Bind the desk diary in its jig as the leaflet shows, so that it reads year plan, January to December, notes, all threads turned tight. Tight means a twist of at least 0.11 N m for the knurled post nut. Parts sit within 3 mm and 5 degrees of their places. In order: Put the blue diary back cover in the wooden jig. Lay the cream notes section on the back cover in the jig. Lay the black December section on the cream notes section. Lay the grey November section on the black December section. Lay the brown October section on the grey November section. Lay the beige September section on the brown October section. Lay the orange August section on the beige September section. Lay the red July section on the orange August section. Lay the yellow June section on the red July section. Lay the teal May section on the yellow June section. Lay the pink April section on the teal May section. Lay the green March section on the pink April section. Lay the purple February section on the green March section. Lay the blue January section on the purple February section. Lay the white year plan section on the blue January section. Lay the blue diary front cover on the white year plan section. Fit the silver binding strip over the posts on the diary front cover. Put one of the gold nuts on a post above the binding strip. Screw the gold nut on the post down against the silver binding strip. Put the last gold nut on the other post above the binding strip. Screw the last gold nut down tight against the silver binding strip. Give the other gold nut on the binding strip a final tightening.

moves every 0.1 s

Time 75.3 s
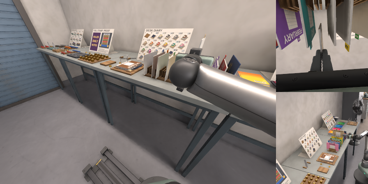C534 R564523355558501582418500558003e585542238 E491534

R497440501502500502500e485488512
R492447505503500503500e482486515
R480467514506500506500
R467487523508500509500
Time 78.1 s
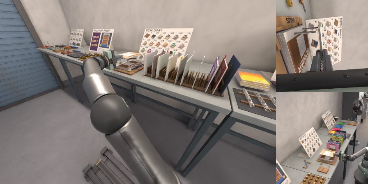C534 R472537419558500582500400500003e482544292 E491534

hold
hold
R501501500
R501503500
R501505500
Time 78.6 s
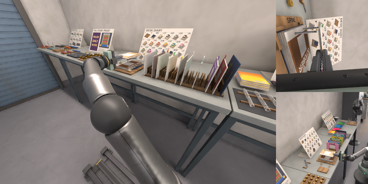C534 R472538419558500582500400500003e482544292 E491534

R500506500
R500507500
R500507500
R500505500
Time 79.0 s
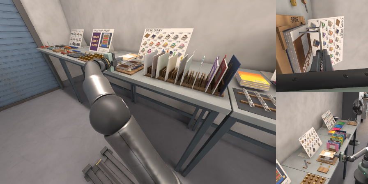C534 R472541419558500582500400500003e482544292 E491534

hold
hold
hold
R500509500
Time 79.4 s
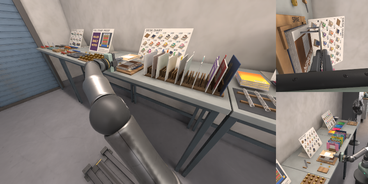C534 R472542419558500582500400500003e482544292 E491534

R500518500
R500519500
R500522500497500499510
R500510500499500500509
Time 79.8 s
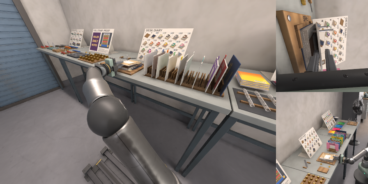C534 R472549419557500582500400500014e481545291 E491534

R500503500
hold
R500500498
R500500489
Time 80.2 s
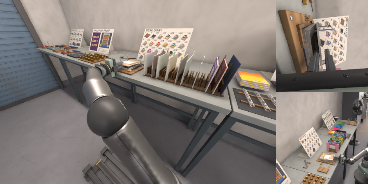C534 R472550418557500582500400500013e481545291 E491534

R501499479
R504496473
R507495473499500499504
R510496480496500494500
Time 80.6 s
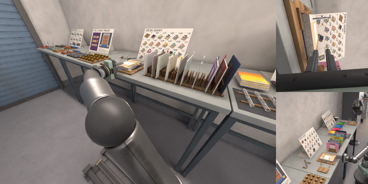C534 R473548408557500582500400500017e485539282 E491534

R512498487491501488500e510491488
R520499485487501482500
R528498480485500479500
R534497478484500477500
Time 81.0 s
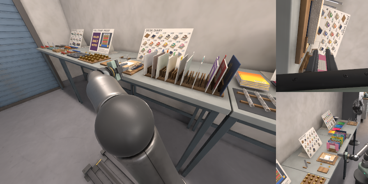C534 R484548399557500582471407521017e494533276 E491534

R534498477484500476500
R534498477483501476500
R533497477483501477500
R533497477484501477500
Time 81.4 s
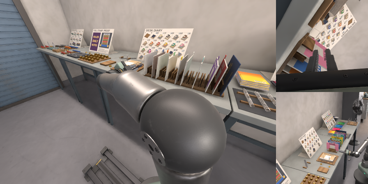C534 R497547390557500582444428540017e513526269 E491534

R534497477483500476500
R533498478483500476500
R534498477484501477500
R533497477484501477500
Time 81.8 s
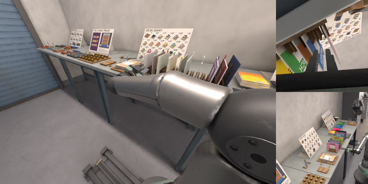C534 R512546380557500582423464553017e536523266 E491534

R532497479484501477500e550505495
R525498483487501482500
R517499488491500488500
R510499494496500493500
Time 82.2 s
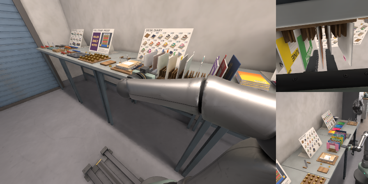C534 R523545372557500582418497557017e553525263 E491534

R504499498499501497500
hold
R500500500
hold
hold
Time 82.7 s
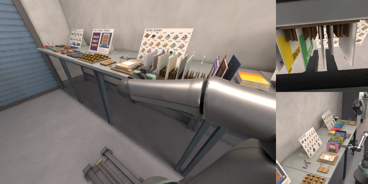C534 R524544372558500582418500558017e554525263 E491534

R506500509
R513500517
R513500517
R509500513
